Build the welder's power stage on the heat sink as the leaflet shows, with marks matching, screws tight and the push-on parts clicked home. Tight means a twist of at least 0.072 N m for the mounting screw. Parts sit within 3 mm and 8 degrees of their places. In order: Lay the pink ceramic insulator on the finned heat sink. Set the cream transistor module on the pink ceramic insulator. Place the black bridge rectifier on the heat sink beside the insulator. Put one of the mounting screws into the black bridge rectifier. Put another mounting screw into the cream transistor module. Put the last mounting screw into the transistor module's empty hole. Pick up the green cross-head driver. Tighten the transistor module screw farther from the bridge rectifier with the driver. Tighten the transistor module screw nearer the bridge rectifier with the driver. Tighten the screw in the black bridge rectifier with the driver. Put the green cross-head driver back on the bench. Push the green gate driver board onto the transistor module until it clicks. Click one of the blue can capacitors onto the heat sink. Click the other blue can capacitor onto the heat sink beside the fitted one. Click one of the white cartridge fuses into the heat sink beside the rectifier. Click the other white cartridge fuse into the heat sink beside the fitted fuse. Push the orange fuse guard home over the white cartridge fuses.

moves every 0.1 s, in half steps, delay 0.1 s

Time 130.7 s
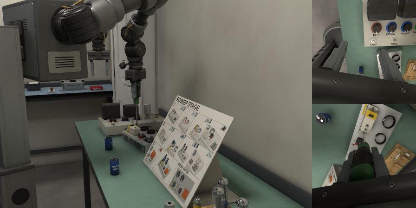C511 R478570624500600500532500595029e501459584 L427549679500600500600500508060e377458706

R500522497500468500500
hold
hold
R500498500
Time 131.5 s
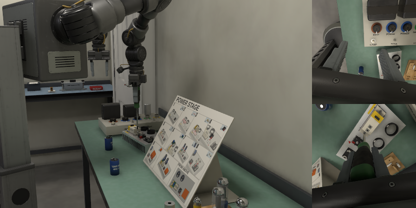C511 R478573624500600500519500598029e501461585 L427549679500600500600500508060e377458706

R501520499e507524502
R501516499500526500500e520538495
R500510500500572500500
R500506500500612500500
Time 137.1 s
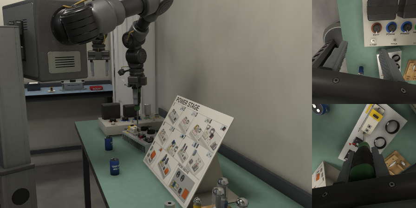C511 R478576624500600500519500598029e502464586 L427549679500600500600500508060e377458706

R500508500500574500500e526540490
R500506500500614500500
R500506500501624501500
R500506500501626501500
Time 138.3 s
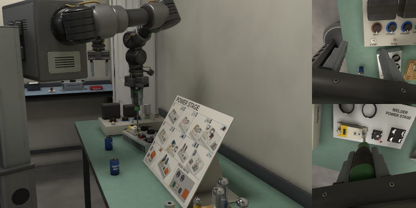C511 R478577625500600500565500424029e510479582 L427549679500600500600500508060e377458705

R500506500500626500500
R503506500501626501500e510522493
R501506499501626501500e503502497
R501506499501626501500
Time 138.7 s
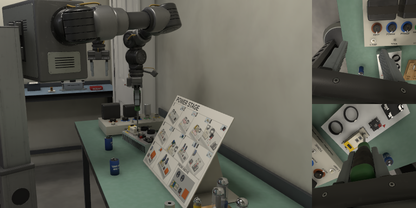C511 R478577625500600500489500401029e511482581 L427549679500600500600500508060e377458706

R500506500500626500500e500504500
R500506500500628500500e500504500
R501506499500628500500
R501506499500626500500e499498501
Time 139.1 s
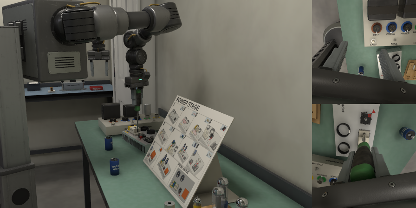C511 R478577625500600500420500441029e511483581 L427549679500600500600500508060e377458705

R501506499501626501500
R501506499500628500500e501510499
R501506499500620500500
R501506499500582500500
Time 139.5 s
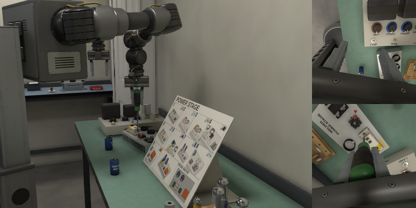C511 R478577625500600500402500517029e512484580 L427549679500600500600500508060e376458705

hold
hold
hold
hold
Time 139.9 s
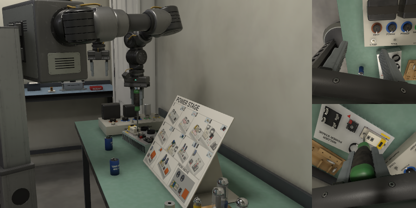C511 R478577624500600500405500532029e512485580 L427549679500600500600500508060e376458705

R500498500500484500500
R500492500500460500500
R500490500500424500500e496472504
R500494500501396499500e491466505
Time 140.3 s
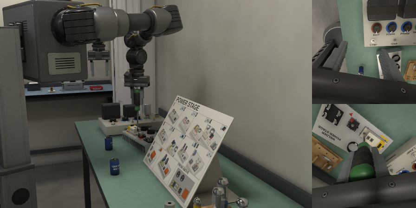C511 R478576625500600500400500508029e512483580 L427549679500600500600500508060e377458705

R500496500501378499500
R500500500499376499500
R500496503499374499500
R499500501500374500500
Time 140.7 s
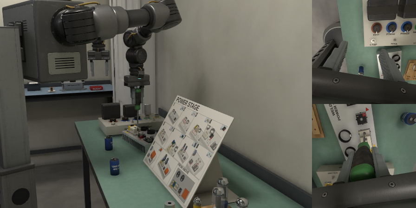C511 R478575625500600500419500441029e511479581 L427549679500600500600500508060e376458705

R499500501500374500500e490472507
R500500500500374500500
R499500499500374500500
R499498499500374500500e485474508
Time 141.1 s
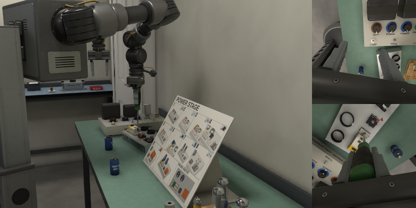C511 R478576625500600500489500401029e509474582 L427549679500600500600500508060e377458705

R497498500500374500500
R499498499500374500500
R499500499500374500500e483472508
R499500499500374500500
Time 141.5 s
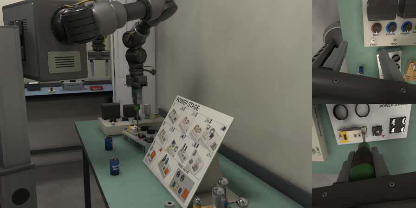C511 R478576625500600500574500433029e505468584 L427549679500600500600500508060e377458706

R499498499500376500500
R499498499500376500500
R501498499500374500500e494490503
R500500500500372500500
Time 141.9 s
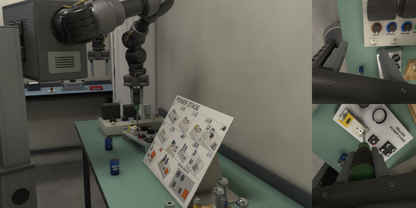C511 R478576625500600500600500509029e502464585 L427549679500600500600500508060e377458705

R501500499500374500500e503500497
R500500497500374500500
R500498497500374500500e503502497
R501500499500378500500
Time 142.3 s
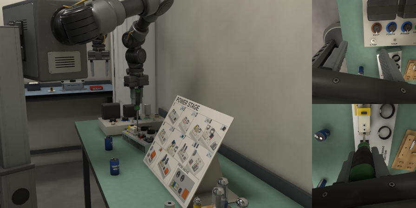C511 R478576624500600500568500573029e502464585 L427549679500600500600500508060e377458706

R500506500500402500500e503506500
R500510500500438500500e506516500
R500510500500508500500e520532493
R500508500500572500500
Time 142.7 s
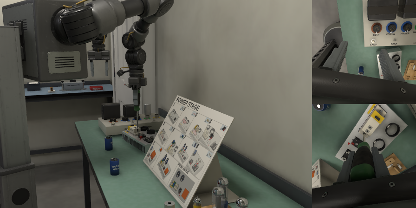C511 R478577624500600500522500598029e503466585 L427549679500600500600500508060e377458705

R500506500500614500500
R500506500501624501500
R500506500501626501500
R500506500501626501500
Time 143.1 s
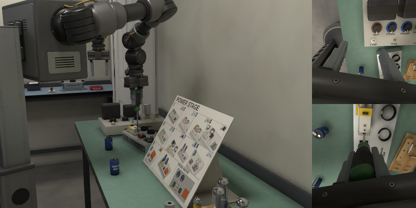C511 R478577625500600500584500555029e507472583 L427549679500600500600500508060e377458705

R500506500500626500500
R500506500500626500500e512528495
R501506501500626500500
R501506501501628501500e509522495
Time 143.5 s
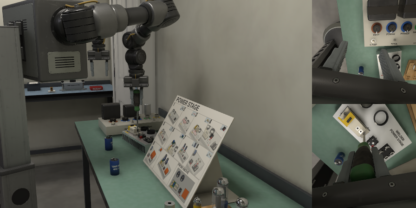C511 R478577625501600500597499477029e509477582 L427549679500600500600500508060e377458706

R503506500501628501500e509518495
R503506500501626501500
R500506500500626500500
R500506500500628500500
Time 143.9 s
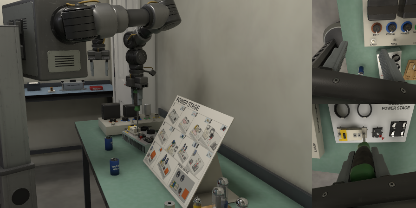C511 R478577625500600500549500413029e511481581 L427549679500600500600500508060e377458706

R500506500500628500500e503520497
R503506500500626500500e503502497
R501506499500626500500
R501506499501626499500e499498501
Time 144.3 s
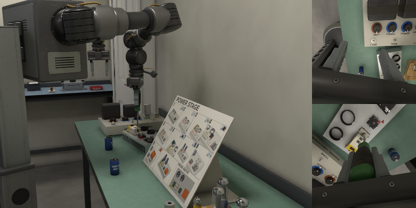C511 R478577625500600500470500405029e511483581 L427549679500600500600500508060e377458705

R501506499500628500500e500500500
R503506500501626501500
R501506499500626500500e500502500
R501506499500626500500e500500500
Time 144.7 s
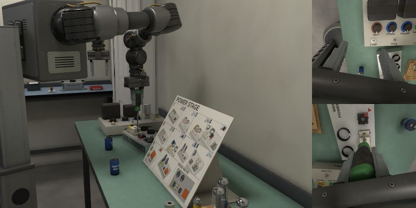C511 R478577625500600500409500458029e512483581 L427549679500600500600500508060e377458706

R501506499500626500500
R500506497501620499500
R501506499500582500500
hold
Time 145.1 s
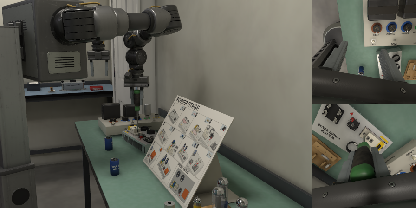C511 R478577624500600500404500529029e512485580 L427549679500600500600500508060e377458705

hold
hold
R500498500501482499500
R500492500501458499500e500478500
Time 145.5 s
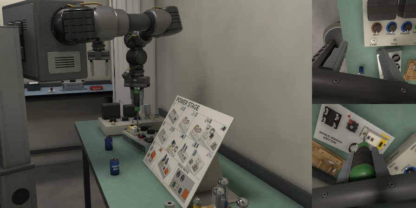C511 R478577624500600500404500529029e512485580 L427549679500600500600500508060e377458705

R500490500500424500500e493468504
R500492500500396500500
R499500499499380499500
R500496500500374500500
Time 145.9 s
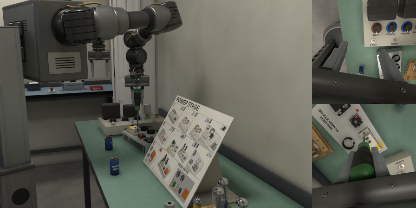C511 R478576625500600500402500479029e512481581 L427549679500600500600500508060e377458705

R499500501500376500500e490472507
R501500501500376500500
R500500500500374500500
R499498501500374500500
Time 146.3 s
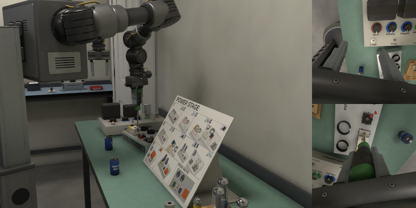C511 R478576625500600500459500409029e509475582 L427549679500600500600500508060e377458705

R497498500501374499500e485470508
R497498500501376499500
R499500499500374500500
R499500499500374500500
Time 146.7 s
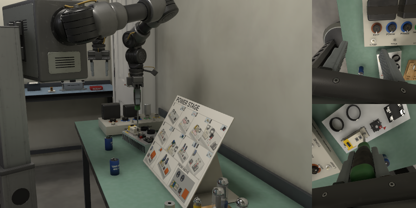C511 R478576625500600500530500405029e507471583 L427549679500600500600500508060e377458705

R501500499500374500500e481470509
R499498499500374500500
R499498499500374500500
R499498499500374500500
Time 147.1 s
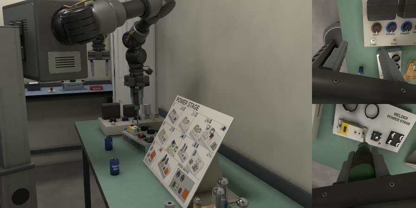C511 R478576625500600500595500469029e503465585 L427549679500600500600500508060e377458705

R500500500500376500500e494494503
R501500499500374500500
R500500497500374500500e506506497
R500498497501374499500
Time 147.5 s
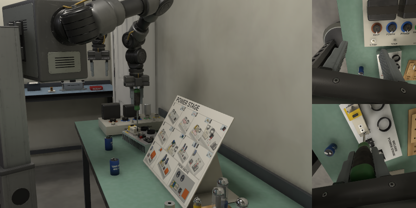C511 R478576625500600500587500549029e502464585 L427549679500600500600500508060e377458705

R499500499500374500500e501500499
R501500499500378500500e500500500
R500504500500402500500
R500510500500438500500e504514502
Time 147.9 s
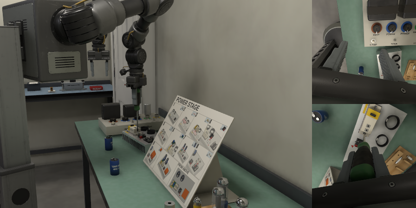C511 R478576624500600500528500596029e502464585 L427549679500600500600500508060e377458706

R500512500500508500500e516532497
R500508500500572500500
R500506500501612501500
R500506500501626501500
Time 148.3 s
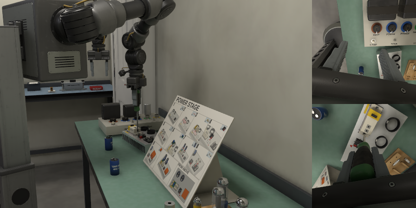C511 R478577624501600500554500584029e505469584 L427549679500600500600500508060e377458706

R500506500501628501500
R500506500500626500500
R500506500501626501500
R500506500501626501500e513530494
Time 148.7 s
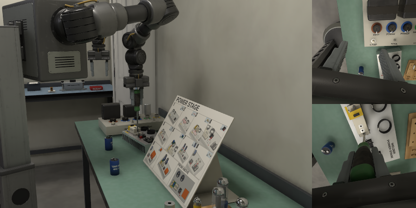C511 R478577625501600500598499517029e508475583 L427549679500600500600500508060e377458706

R501506501501628501500
R501506501501626501500e507522496
R501506501501628501500e504516496
R501506501501626501500
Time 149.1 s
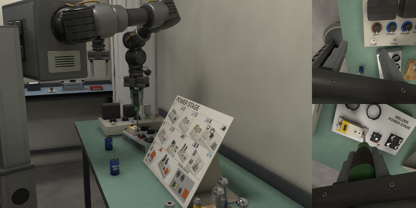C511 R478577625500600500579500439029e510478582 L427549679500600500600500508060e377458706

R501506501500626500500
R501506501500628500500
R503506500501626501500e510522493
R501506499503628500500e503504497
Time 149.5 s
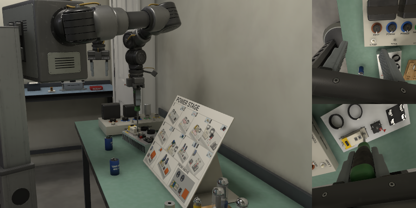C511 R478577625500600499510499400029e511483581 L427549679500600500600500508060e377458705

R501506499503628500500
R501506499500628500500e501504499
R503506500500626500500e500502500
R503506500501626501500
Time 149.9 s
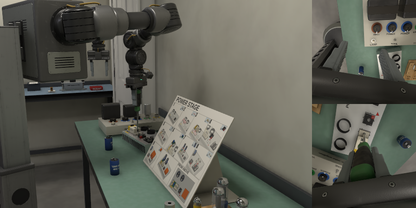C511 R478577625500600500433500425029e511482581 L427549679500600500600500508060e377458705

R501506499500626500500e500502500
R501506499501626501500e503502497
R501506499500628500500
R501506499500620500500
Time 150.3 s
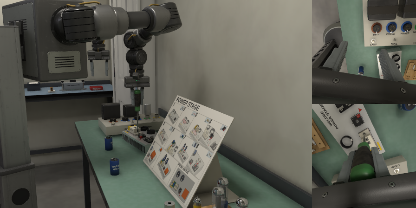C511 R478577624500600500400500498029e512483581 L427549679500600500600500508060e377458706

R501506499500582500500
hold
hold
hold
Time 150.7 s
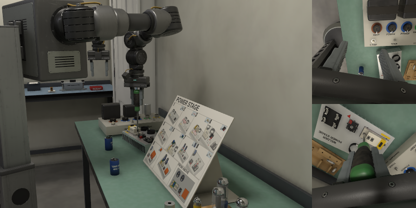C511 R478577624500600500405500532029e512486580 L427549679500600500600500508060e377458706

hold
R500498500500484500500
R500492500500460500500e496478501
R500490500500424500500
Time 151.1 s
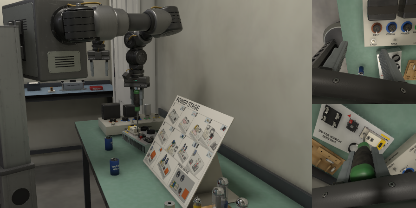C511 R478577624500600500402500521029e512484580 L427549679500600500600500508060e377458705

R500492500500396500500
R500496500501378499500
R500500500500374500500e493476507
R500500500500374500500
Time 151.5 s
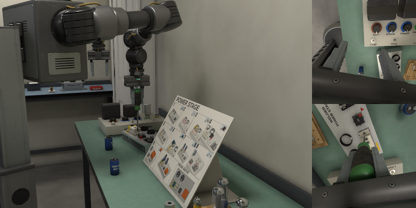C511 R478576624500600500414500450029e511480581 L427549679500600500600500508060e376458705

R501498501499376499500e487468509
R499500501501374499500
R499498501500374500500
R497498500500374500500e485472508
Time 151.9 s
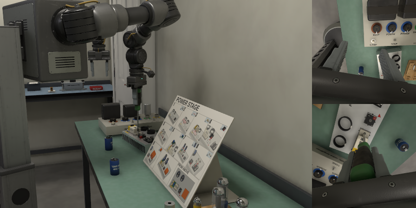C511 R478576625500600500469500405029e509476582 L427549679500600500600500508060e377458706

R499500499500374500500
R499500499500374500500
R499500499500374500500e485474508
R499498499500374500500
